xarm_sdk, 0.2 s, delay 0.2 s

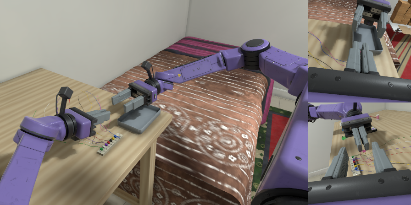R 574 -26 103, 8 100 -5, 100 -8 0, 50. L 585 37 86, 5 -96 -29, -100 -5 1, 7. Camera 150 371 486, 50 -67 -54, -78 -62 5
right.set_servo_cartesian([574.1, -26.4, 103.2, -178.6, -87.3, 83.8])
right.set_gripper_position(451)
left.set_servo_cartesian([585.1, 36.7, 86.5, 177.6, -73.1, -84.6])
left.set_gripper_position(63)

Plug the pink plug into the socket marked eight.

right.set_servo_cartesian([535.6, -64.4, 104.3, -175.0, -83.5, 74.1])
left.set_servo_cartesian([564.8, 22.8, 65.8, 178.7, -52.5, -82.1])
left.set_gripper_position(0)
